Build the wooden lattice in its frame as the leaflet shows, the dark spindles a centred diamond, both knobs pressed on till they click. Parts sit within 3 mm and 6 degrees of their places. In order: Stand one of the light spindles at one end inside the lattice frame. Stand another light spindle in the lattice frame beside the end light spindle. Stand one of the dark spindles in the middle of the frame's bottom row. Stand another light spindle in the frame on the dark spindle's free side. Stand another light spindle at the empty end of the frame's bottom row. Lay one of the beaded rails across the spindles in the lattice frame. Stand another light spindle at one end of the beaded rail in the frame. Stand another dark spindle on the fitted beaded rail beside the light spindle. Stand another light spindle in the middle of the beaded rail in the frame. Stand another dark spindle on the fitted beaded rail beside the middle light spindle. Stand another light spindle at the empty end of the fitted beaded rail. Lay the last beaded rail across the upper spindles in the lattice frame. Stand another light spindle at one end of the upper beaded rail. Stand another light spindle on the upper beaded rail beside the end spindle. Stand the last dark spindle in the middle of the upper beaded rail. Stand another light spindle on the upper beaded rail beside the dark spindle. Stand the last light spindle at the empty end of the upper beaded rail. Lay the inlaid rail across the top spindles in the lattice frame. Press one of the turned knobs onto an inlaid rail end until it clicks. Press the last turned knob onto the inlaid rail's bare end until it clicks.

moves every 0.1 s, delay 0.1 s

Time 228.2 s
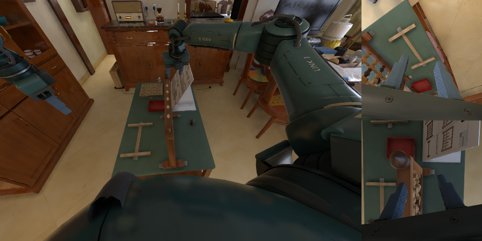C548 R491579398487591540595499532051e562524333 L403571326508599511420500561044e380542251 E476548

R533540482498503499500
R531542484499503499500
R527546487499503500500
R522548489499503500500
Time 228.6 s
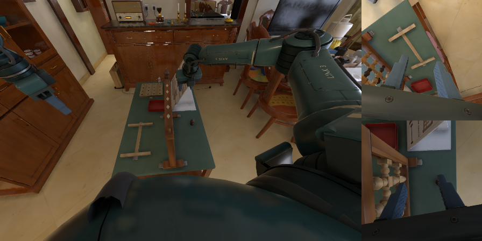C548 R507597390490592539596499527051e576529330 L403571326508599511420500561044e380542250 E476548

R518550492499502500500e506517499
R515551494499502500500e500517501
R513552495499503500500
R512552495499503500500
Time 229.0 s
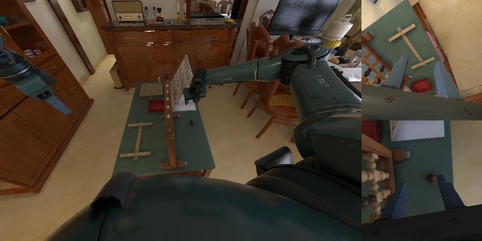C548 R516618386491592538597500524051e580537330 L403571326508599511420500561044e380542250 E476548

R509552496499503500500
R506549498499502499500
R503539499
R501526500500501500500
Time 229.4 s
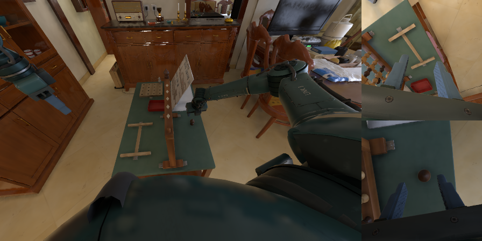C548 R520640384493593536598499519051e576547330 L403570326508599511420500560044e380542250 E476548

R501512500
hold
R500500500
R500500500
